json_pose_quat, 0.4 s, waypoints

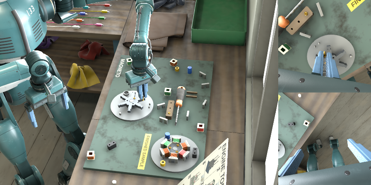R 408 -84 257, 0 0 -100, 0 -100 0, 110. L 408 306 93, 1 0 -100, -26 -97 -1, 8. Base. Camera 1441 -524 1301, -58 46 -67, 65 76 -5
{"right": {"position": [0.408, -0.084, 0.257], "rotation": [0.000, -1.000, 0.000, 0.000], "gripper": 0.110}, "left": {"position": [0.408, 0.306, 0.093], "rotation": [0.003, -0.991, 0.130, -0.004], "gripper": 0.008}, "base": [0.000, 0.000, 0.000]}

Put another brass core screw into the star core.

{"right": {"position": [0.408, -0.084, 0.256]}, "left": {"position": [0.386, 0.286, 0.089], "rotation": [-0.001, -0.984, -0.178, -0.002], "gripper": 0.000}}
